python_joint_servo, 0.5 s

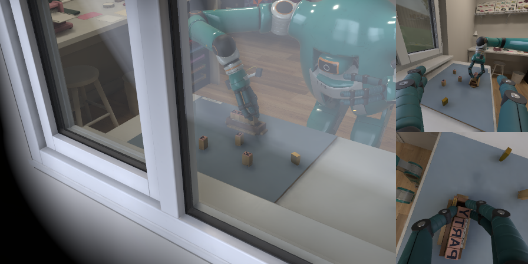R joints 95 77 -57 115 105 -66 40, 484 -119 829, 2 50 -87, 95 26 17, 16, tips 0 -17 145, 12 14 145, -12 19 147. L joints 38 62 14 122 -57 50 -133, 481 168 989, 33 -94 -7, -95 -32 -2, 126, tips 0 75 145, 12 -74 147, -12 -74 147. Torso joints 329. Camera 1596 551 1521, -67 -55 -50, -61 79 -5
right.servo_j([1.658, 1.339, -1.001, 2.005, 1.834, -1.149, 0.702])
right.gripper.move(0.016)
right.move_thumb(0.000, -0.017, 0.145)
right.move_index(0.012, 0.014, 0.145)
right.move_middle(-0.012, 0.019, 0.147)
left.servo_j([0.660, 1.081, 0.251, 2.121, -1.002, 0.871, -2.319])
left.gripper.move(0.126)
left.move_thumb(0.000, 0.075, 0.145)
left.move_index(0.012, -0.074, 0.147)
left.move_middle(-0.012, -0.074, 0.147)
torso.move(0.329)

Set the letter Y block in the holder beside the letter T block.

right.servo_j([1.631, 1.339, -1.008, 2.004, 1.815, -1.129, 0.686])
right.gripper.move(0.015)
right.move_thumb(0.000, -0.015, 0.145)
right.move_index(0.012, 0.015, 0.146)
right.move_middle(-0.012, 0.016, 0.146)
